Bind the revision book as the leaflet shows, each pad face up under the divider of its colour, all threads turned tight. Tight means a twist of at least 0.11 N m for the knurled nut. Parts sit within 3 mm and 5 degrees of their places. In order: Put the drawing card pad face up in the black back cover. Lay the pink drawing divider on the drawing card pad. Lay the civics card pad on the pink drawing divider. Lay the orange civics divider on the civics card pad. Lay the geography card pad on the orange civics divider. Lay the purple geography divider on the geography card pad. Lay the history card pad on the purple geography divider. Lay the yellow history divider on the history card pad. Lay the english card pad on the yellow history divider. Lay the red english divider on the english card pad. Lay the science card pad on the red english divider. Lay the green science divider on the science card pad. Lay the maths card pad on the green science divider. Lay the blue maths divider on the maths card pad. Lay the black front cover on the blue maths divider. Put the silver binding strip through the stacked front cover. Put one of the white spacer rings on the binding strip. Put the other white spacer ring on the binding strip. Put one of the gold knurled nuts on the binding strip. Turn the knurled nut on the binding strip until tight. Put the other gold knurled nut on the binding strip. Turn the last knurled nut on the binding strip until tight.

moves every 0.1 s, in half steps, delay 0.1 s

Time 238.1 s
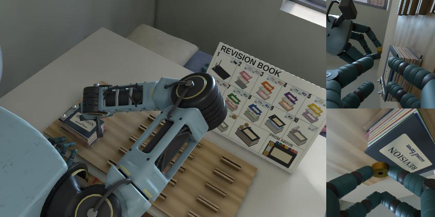C550 R461697408482584551406500466016t519484630i519516630m481505626r481495626e527611348 L447699373552510585510598482017t519517631i519484631m481484631r481516631e360691374

R411474553501416501500
R421484546503426503500
R439502533502442504500
R462512519502464504500
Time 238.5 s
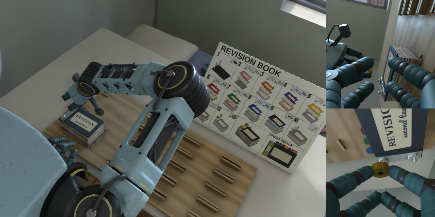C550 R445693417460585536433500425016t519484630i519516630m481505626r481495626e519612354 L447699373552510585510598482017t519517631i519484631m481484631r481516631e360691374

hold
R494504500501494501500t500515494i500475487m500487493r500513493
Rt500509497i500483493m500495498r500505498
R500500497t500506499i500487495m500499500r500501500
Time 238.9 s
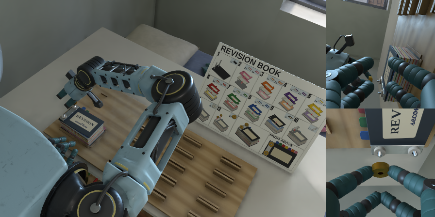C550 R440695419454584529446500416016t519484630i519516630m481506626r481495627e519619356 L447699373552510585510598482017t519517631i519484631m481484631r481516631e360691374

hold
R501504499t500507498
R501510499i500488496r500502499
R501514499
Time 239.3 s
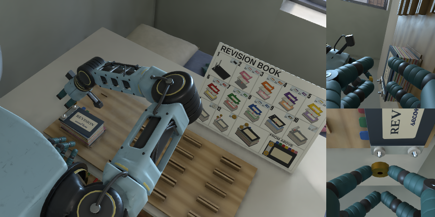C550 R440695419454584529447500415017t519483631i519516630m481507627r481494627e519620356 L447699373552510585510598482017t519517631i519484631m481484631r481516631e360691374

R501514499i500489496m500499499r500501499
R501512499m500499500
R501510499t500507498
R500508497i500489496
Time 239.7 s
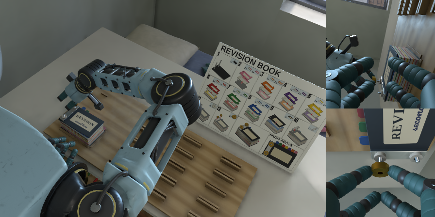C550 R440698419454584529446500416017t519483631i519516630m481507627r481493627e519621357 L447699373552510585510598482017t519517631i519484631m481484631r481516631e360691374

R500508497
Re494498503
hold
hold
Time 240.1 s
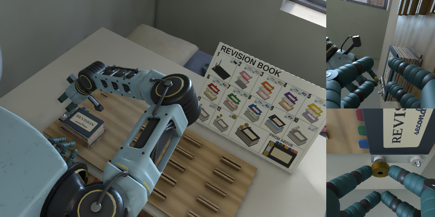C550 R440699419454584529446500416017t519483631i519517630m481507628r481493627e518622357 L447699373552510585510598482017t519517631i519484631m481484631r481516631e360691374

hold
Rt500505498i500492497m500500499r500501500
Rt500502500i500497499m500500499r500501500
Rt500499500i500501500m500501500r500499500
Rt500497500i500503500m500503501r500497500
Rt500495500i500505500m500505501r500494500
Rt500494500i500506500m500511502r500489502
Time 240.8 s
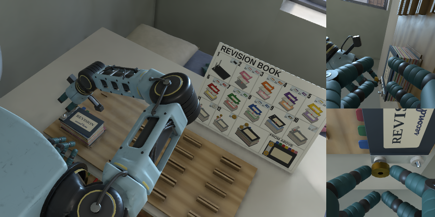C550 R440699419454584529446500416022t519481631i519519631m481509628r481492627e518621357 L447699373552510585510598482017t519517631i519484631m481484631r481516631e360691374

Rt500497500i500503500m500511502r500489503
Rm500510502r500490503
hold
Rm500504501r500496501
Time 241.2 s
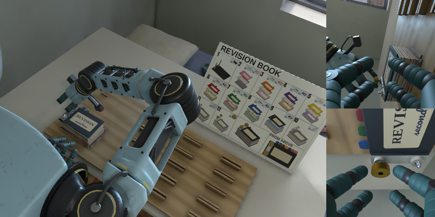C550 R440700419454584529446500416030t519477631i519523631m481520630r481480630e518621357 L447699373552510585510598482017t519517631i519484631m481484631r481516631e360691374

R499500499499500499500m500502501
R499500499496500493500
R497502500493500487500
R497502500488500480500
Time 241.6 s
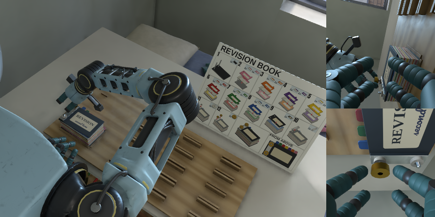C550 R440700419455585528447500415030t519477631i519523631m481523631r481478631e517621357 L447699373552510585510598482017t519517631i519484631m481484631r481516631e360691374

R494502500485500478500
R494502500485500475500r500499500
R496502502485500475500
R497502500485500475500
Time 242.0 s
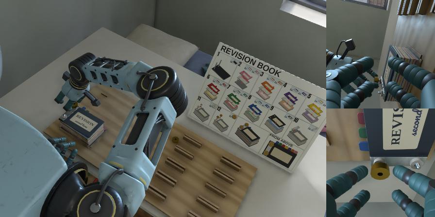C550 R440701420467592520447500415030t519477631i519523631m481523631r481477631e511620360 L447699373552510585510598482017t519517631i519484631m481484631r481516631e360691374

R497502500484502474500
R496504502484500474500
R494504500485500475500e434500514
R494504500485500475500
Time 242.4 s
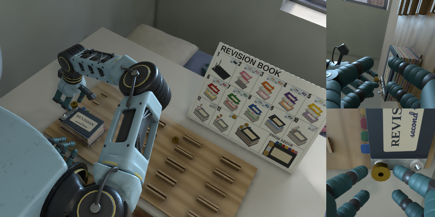C550 R439701420482598511447499416030t519477631i519523631m481523631r481477631e502621363 L447699373552510585510598482017t519517631i519484631m481484631r481516631e360691374

R496502502485500475500e437514509
R497502500487500476500
R497502500490500482500e456528505
R499500499495500487500
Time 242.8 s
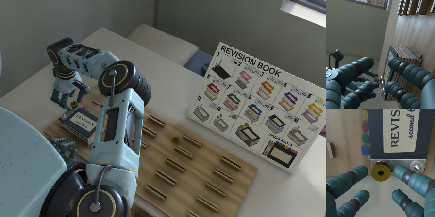C550 R439702420496600502447499416030t519477631i519523631m481523631r481477631e491623365 L447699373552510585510598482017t519517631i519484631m481484631r481516631e360691374

R500500497
R500498497500500497500
hold
hold
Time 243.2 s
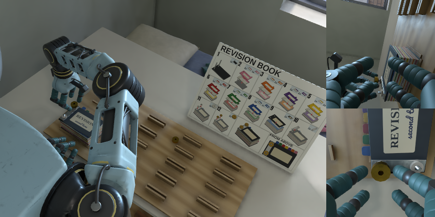C550 R439702420500600500446500416030t519477631i519523631m481523631r481477631e487625365 L447699373552510585510598482017t519517631i519484631m481484631r481516631e360691374

hold
R500500494500480500500e508512500
R500500492500464500500
R500500492500464500500
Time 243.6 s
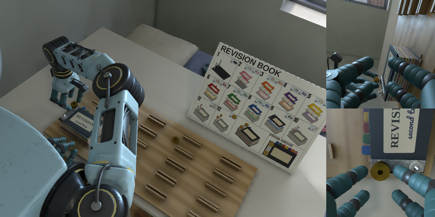C550 R438702420500600500452500413030t519477631i519523631m481523631r481477631e487625365 L447699373552510585510598482017t519517631i519484631m481484631r481516631e360691374

hold
hold
hold
hold
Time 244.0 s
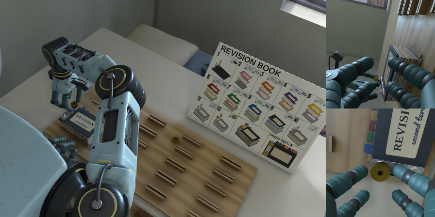C550 R438702419500600500463500407030t519477631i519523631m481523631r481477631e488627365 L447699373552510585510598482017t519517631i519484631m481484631r481516631e360691374

Rt500504500i500496500m500495500r500504500
hold
Rt500504500i500496500m500495500r500504500
Rt500504500i500496500m500495500r500504500
Rt500504500i500496500m500495500r500504500
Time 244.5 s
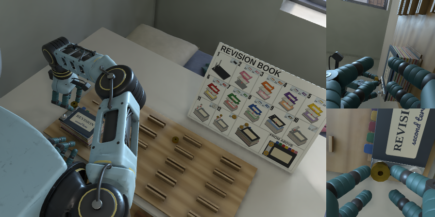C550 R438702419500600500463500407022t519481631i519519631m481518631r481481631e488627365 L447699373552510585510598482017t519517631i519484631m481484631r481516631e360691374

Rt500499500i500496500r500504500
R500498497t500504499i500494498m500494498r500505498
Rt500513495i500481492m500482491r500518492
Rt500522490i500470484m500472483r500528484
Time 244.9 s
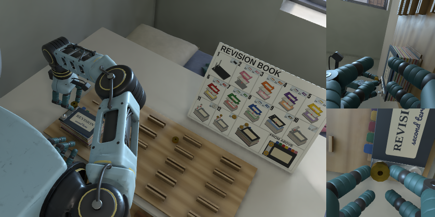C550 R438702419500600500463500407019t519482631i519517631m481512630r481486630e488626365 L447699373552510585510598482017t519517631i519484631m481484631r481516631e360691374

Ri500470484
R501498499500512500500t500520491m500482490r500518490
R503498503500536500500t500518492i500472485m500483491r500517491
R507498507500570500500i500472486m500484492r500516492
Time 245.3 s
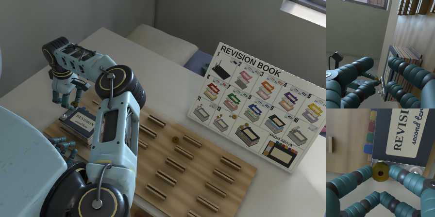C550 R438703420500600500459500409016t519484630i519516630m481504626r481494627e488627365 L447699373552510585510598482017t519517631i519484631m481484631r481516631e360691374

R512498508500602500500t500518493
R516498510500626500500t500517493i500474487m500485492r500515492
R520498508501638499500t500516493i500475488m500486492
R521498504501642499500t500516494i500476489m500487493r500513493
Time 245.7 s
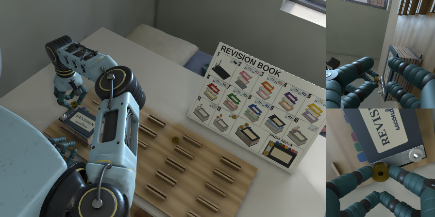C550 R440703422500600499414499449016t518484630i519516630m481504627r481493627e488627365 L447699373552510585510598482017t519517631i519484631m481484631r481516631e360691374

R523498499501642499500t500515494i500477489m500488493
R524498495500642500500i500477490r500512494
R522498491500642500500i500478490m500489494e520486497
R521498487500642500500t501514494r500511494e516478498
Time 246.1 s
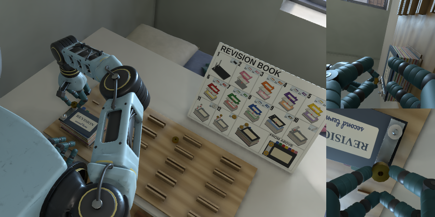C550 R444703422500600500405500531016t518484630i519516631m481504627r481493627e491627365 L447699373552510585510598482017t519517631i519484631m481484631r481516631e360691374

R517498483500642500500e514474497
R514498480500642500500
R509498476500642500500e524490495
R505498474500642500500e520492497
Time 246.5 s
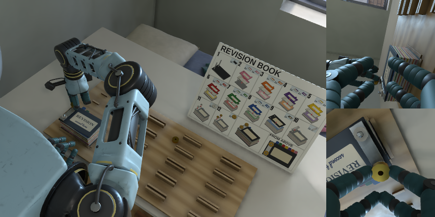C550 R447703419500600500461500592016t519484630i519517631m481504627r481493627e494623364 L447699373552510585510598482017t519517631i519484631m481484631r481516631e360691374

R499498475499642501500e511486497
R495498476500642500500
R491498478500642500500e501490499
R488498480500628500500e501496499
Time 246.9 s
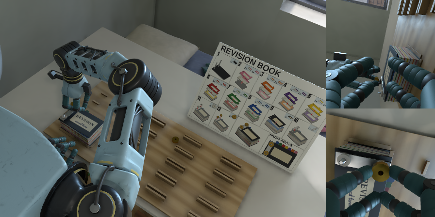C550 R447703415500600500544500590016t519484630i519517631m481504627r481493627e496620364 L447699373552510585510598482017t519517631i519484631m481484631r481516631e360691374

R488498486499606501500
R493498490499572501500
R496498493500540500500
hold
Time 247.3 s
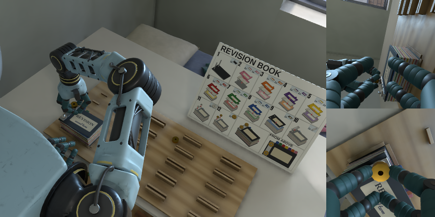C550 R445703414500600500587500549016t519484630i519516631m481504627r481493627e496619364 L447699373552510585510598482017t519517631i519484631m481484631r481516631e360691374

hold
hold
hold
Rt499513495m500490494
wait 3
Rt500507498i500488496m500495498r500506498
R503496497t501500500i500499500m500499500r500499500
Rt500498500i500502500m500502500r500498500
R501498496t500496500i500504500m500504500r500496500
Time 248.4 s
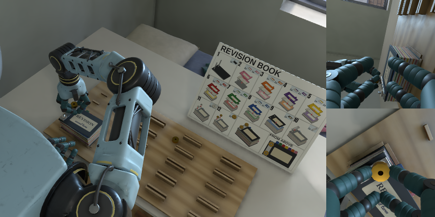C550 R445703413500600500589500546018t518483631i519517631m481505628r481493628e496619364 L447699373552510585510598482017t519517631i519484631m481484631r481516631e360691374

Rt500495500i500506500m500511501r500492501
Rt500495500m500513502r500490502
Rt500498500i500502500m500512503r500490503
Rm500508502r500493502
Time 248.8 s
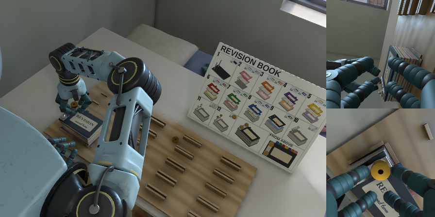C550 R445702413500600500589500546028t519478631i519522631m481514629r481486629e496619364 L447699373552510585510598482017t519517631i519484631m481484631r481516631e360691374

R503498500500486500500m500505502r500495502
R507498501500464500500m500503501r500497501
R509498505500430500500
R513500510501396501500e510514501
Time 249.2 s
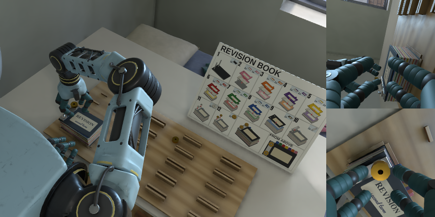C550 R445702413500600500585500553029t519477631i519523631m481521631r481479631e496619364 L447699373552510585510598482017t519517631i519484631m481484631r481516631e360691374

R513500515501372501500e506518503
R510500518500360500500e501520501
R506498520500356500500e497526503
R501498520500354500500e493524502
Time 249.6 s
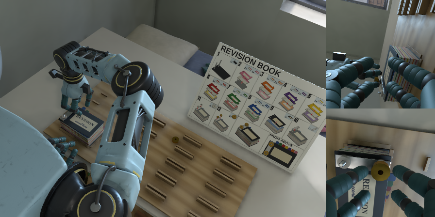C550 R447702416500600500532500595029t519477631i519523631m481522631r481478631e497622364 L447699373552510585510598482017t519517631i519484631m481484631r481516631e360691374

R496498518500354500500e487520502
R492500517500356500500e479522505
R486500514501356501500e480520503
R483500512501356501500e479522505
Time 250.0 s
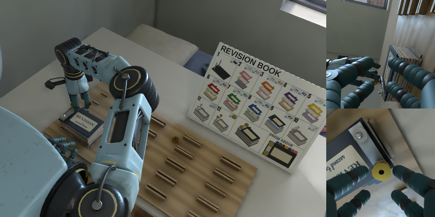C550 R447702420500600499447500585029t519477631i519523631m481522631r481478631e495626364 L447699373552510585510598482017t519517631i519484631m481484631r481516631e360691374

R482498508503356500500e482516502
R479498505501356499500e476514502
R479498499501354499500e479508502
R477498495500354500500e483506500
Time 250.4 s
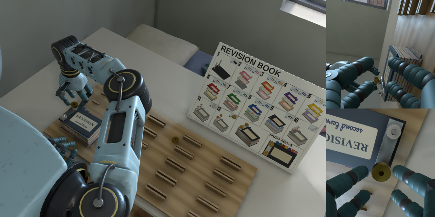C550 R443702422500600500401500515029t519477631i519523631m481522631r481478631e492629365 L447699373552510585510598482017t519517631i519484631m481484631r481516631e360691374

R480500489501356501500
R481500485501356501500
R485498483500368500500
R491498483500392500500e503500500
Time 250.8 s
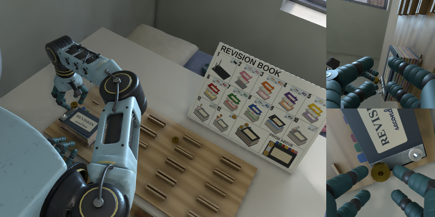C550 R440702421500600500425500434029t519477631i519523631m481522631r481478631e490631365 L447699373552510585510598482017t519517631i519484631m481484631r481516631e360691374

R495498487500426500500
R498500493500460500500
hold
hold
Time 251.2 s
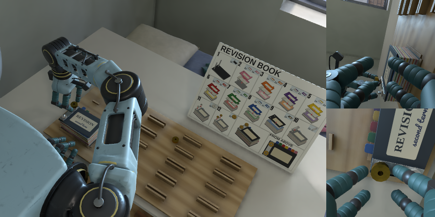C550 R438702419500600500469500405029t519477631i519523631m481522631r481478631e490631365 L447699373552510585510598482017t519517631i519484631m481484631r481516631e360691374

hold
Rt500504500i500495500m500495500r500505500
hold
Rt500504500i500495500m500495500r500505500
